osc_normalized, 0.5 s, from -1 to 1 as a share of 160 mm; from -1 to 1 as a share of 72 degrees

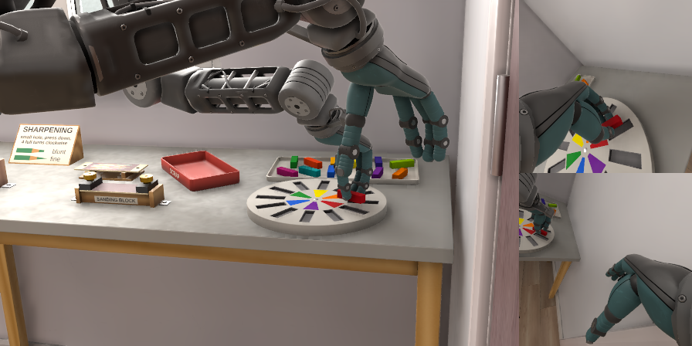R 300 -354 217, 0 -1 -100, 96 29 0, 96, tips 15 -12 123, 21 106 124, 4 106 125, -13 107 122. L 411 -3 51, -1 1 -100, -87 -50 0, 11, tips 15 -33 124, 24 -59 126, 6 -59 126, -10 -41 59. Base. Camera -27 -1016 428, 25 92 -30, 96 -27 -4

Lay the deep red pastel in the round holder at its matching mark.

[0.000, 0.000, 0.000, 0.000, 0.000, 0.000, -1.00, 0.000, 0.000, 0.000, 0.000, 0.000, 0.000, 0.000, 0.000, 0.000, 0.000, 0.000, 0.000, -0.025, -0.044, -0.037, -0.002, -0.003, -0.004, 1.00, 0.000, 0.000, 0.000, 0.000, 0.000, 0.000, 0.000, 0.000, 0.000, 0.000, 0.000, 0.000, 0.000, 0.000, 0.000]
